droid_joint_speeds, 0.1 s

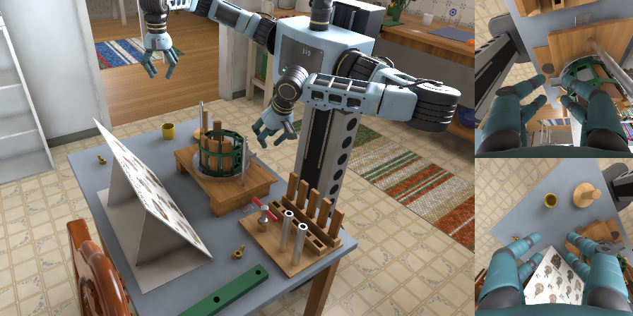R joints 119 48 -104 89 -71 98 76, 503 -248 291, 0 0 -100, -81 59 0, 36, tips 19 -26 131, 19 26 131, -19 26 131, -19 -26 131. L joints 115 69 -108 132 -67 71 48, 349 152 198, -5 -36 -93, 98 -18 1, 22, tips 19 19 131, 19 -20 131, -19 -19 131, -19 18 131. Torso joints 629. Base. Camera 908 786 734, -47 -66 -59, -83 56 4

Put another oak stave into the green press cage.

[-0.01, -0.01, 0.00, -0.02, 0.00, 0.00, -0.01, 0.67, 0.000, 0.000, 0.000, 0.000, 0.000, 0.000, 0.000, 0.000, 0.000, 0.000, 0.000, 0.000, -0.27, 1.17, -0.09, -0.01, -0.06, 0.01, -0.73, 0.80, 0.000, 0.000, 0.000, 0.000, 0.000, 0.000, 0.000, 0.000, 0.000, 0.000, 0.000, 0.000, 0.000, 0.000, 0.000, 0.00]
